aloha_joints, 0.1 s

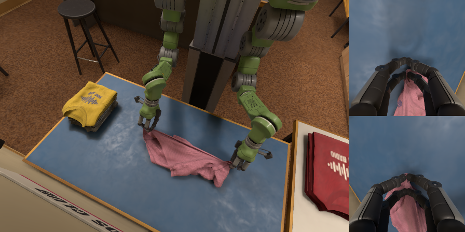R joints -12 -29 42 104 132 124 -21, 433 -141 873, 31 -2 -95, -93 20 -31, 0, tips 18 -7 145, 18 6 145, -18 4 144, -18 -5 145. L joints 19 -30 48 98 144 122 -60, 435 293 873, 32 0 -95, 95 0 32, 0, tips 18 3 147, 18 -6 149, -18 -7 148, -18 8 148. Torso joints 720. Base. Camera 763 94 1615, -51 -17 -85, -40 91 6
[0.335, -0.525, 0.830, 1.719, 2.518, 2.125, -1.040, 0.00, 0.018, 0.003, 0.147, 0.018, -0.006, 0.149, -0.018, -0.007, 0.148, -0.018, 0.008, 0.148, -0.218, -0.505, 0.738, 1.817, 2.305, 2.160, -0.363, 0.00, 0.018, -0.007, 0.145, 0.018, 0.006, 0.145, -0.018, 0.004, 0.144, -0.018, -0.005, 0.145, 0.720, 0.000, 0.000, 0.000]

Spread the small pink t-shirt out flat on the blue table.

[0.338, -0.524, 0.829, 1.717, 2.517, 2.123, -1.040, 0.00, 0.018, -0.024, 0.129, 0.018, 0.036, 0.118, -0.018, 0.033, 0.119, -0.018, -0.032, 0.119, -0.225, -0.501, 0.728, 1.812, 2.306, 2.152, -0.349, 0.00, 0.019, 0.002, 0.140, 0.018, -0.008, 0.138, -0.018, -0.008, 0.138, -0.018, 0.008, 0.138, 0.719, 0.000, 0.000, 0.000]
